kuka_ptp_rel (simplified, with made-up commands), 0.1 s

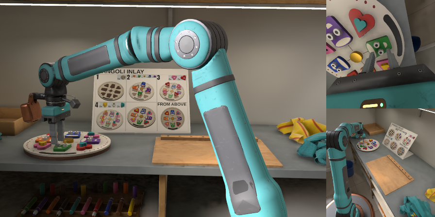R joints -80 18 89 0 73 -20, 195 756 53, 0 0 -100, -99 -17 0, 34. Camera -779 -64 404, 90 39 -19, 40 -92 2

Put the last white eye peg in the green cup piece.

PTP_REL {A1 0.34, A2 -0.25, A3 -1.43, A4 0.00, A5 1.89, A6 -0.36}
GRIP(63.3)
